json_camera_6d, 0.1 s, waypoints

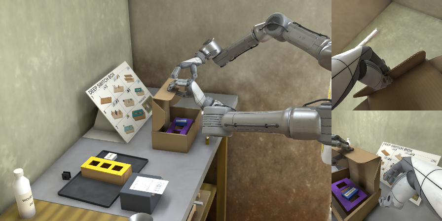R 81 -117 1952, -16 98 -10, -98 -17 -14, 46, tips 14 20 134, 25 82 135, 7 82 135, -12 82 131. L 25 -90 1775, -95 2 32, 15 90 40, 0, tips 17 -43 134, 24 -57 136, 6 -58 135, -11 -58 131. Base. Camera 1803, -4 -90 -43
{"right": {"position": [0.081, -0.117, 1.952], "rotation": [0.152, -0.072, -0.986, -0.975, -0.173, -0.138], "gripper": 0.046, "thumb": [0.014, 0.020, 0.134], "index": [0.025, 0.082, 0.135], "middle": [0.007, 0.082, 0.135], "ring": [-0.012, 0.082, 0.131]}, "left": {"position": [0.025, -0.090, 1.775], "rotation": [0.278, -0.427, 0.861, 0.151, 0.904, 0.400], "gripper": 0.000, "thumb": [0.017, -0.043, 0.134], "index": [0.024, -0.057, 0.136], "middle": [0.006, -0.058, 0.135], "ring": [-0.011, -0.058, 0.131]}, "base": [0.000, 0.000, 0.000]}

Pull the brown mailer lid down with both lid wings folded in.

{"right": {"position": [0.089, -0.115, 1.952], "rotation": [0.132, -0.072, -0.989, -0.976, -0.182, -0.117], "gripper": 0.051, "thumb": [0.013, 0.017, 0.134], "index": [0.025, 0.085, 0.135], "middle": [0.007, 0.085, 0.135], "ring": [-0.012, 0.086, 0.131]}, "left": {"position": [0.033, -0.082, 1.780], "rotation": [0.275, -0.427, 0.861, 0.161, 0.904, 0.397], "gripper": 0.001, "thumb": [0.017, -0.042, 0.134], "index": [0.022, -0.057, 0.136], "middle": [0.006, -0.059, 0.135], "ring": [-0.011, -0.059, 0.131]}, "base": [0.000, 0.000, 0.000]}
